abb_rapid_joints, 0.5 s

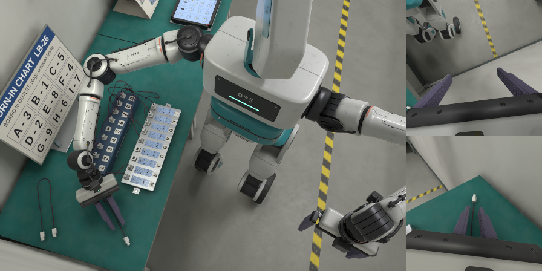R joints 71 51 -87 76 -63 42 -54, 610 -203 38, 35 61 -71, 87 -50 0, 25. L joints -10 117 24 112 119 -90 30, 362 376 259, 0 0 -100, 0 100 0, 128. Torso joints 340. Base. Camera 646 137 1183, -37 -20 -91, -51 86 2
T_ROB_R: MoveAbsJ [71.2,51.1,-87.1,76.2,-62.6,42.4,-53.8], vmax, fine, tool0;
T_ROB_R: g_MoveTo 24.9;
T_ROB_L: MoveAbsJ [-10.4,117.3,23.7,112.2,119.2,-90.1,30.4], vmax, fine, tool0;
T_ROB_L: g_MoveTo 128.0;
Set_torso [339.6];
Set_base [0.0,0.0,0.0];

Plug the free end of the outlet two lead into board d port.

T_ROB_R: MoveAbsJ [71.9,45.1,-87.5,72.4,-64.2,41.7,-52.2], vmax, fine, tool0;
